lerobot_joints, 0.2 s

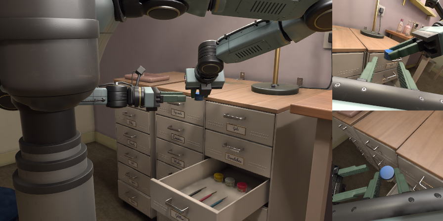R joints 72 86 -107 138 4 -45 84, 395 -325 337, 78 10 -62, 13 -99 0, 32. L joints 42 0 -78 74 -38 9 79, 398 -263 326, 20 -98 -4, -98 -20 2, 47. Torso joints 96. Camera -591 -284 530, 97 7 -25, 7 -100 -1
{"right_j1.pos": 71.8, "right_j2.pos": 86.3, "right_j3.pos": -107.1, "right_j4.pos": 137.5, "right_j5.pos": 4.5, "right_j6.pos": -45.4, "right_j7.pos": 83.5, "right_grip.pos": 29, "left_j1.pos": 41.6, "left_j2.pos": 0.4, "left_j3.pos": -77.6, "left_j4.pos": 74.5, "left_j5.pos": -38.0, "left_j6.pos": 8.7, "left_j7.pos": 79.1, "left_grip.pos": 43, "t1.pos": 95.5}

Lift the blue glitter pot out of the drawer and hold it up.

{"right_j1.pos": 73.1, "right_j2.pos": 87.2, "right_j3.pos": -106.2, "right_j4.pos": 137.4, "right_j5.pos": 8.1, "right_j6.pos": -42.3, "right_j7.pos": 79.6, "right_grip.pos": 22, "left_j1.pos": 38.0, "left_j2.pos": -1.7, "left_j3.pos": -72.5, "left_j4.pos": 71.2, "left_j5.pos": -43.9, "left_j6.pos": 14.0, "left_j7.pos": 79.6, "left_grip.pos": 43, "t1.pos": 95.3}
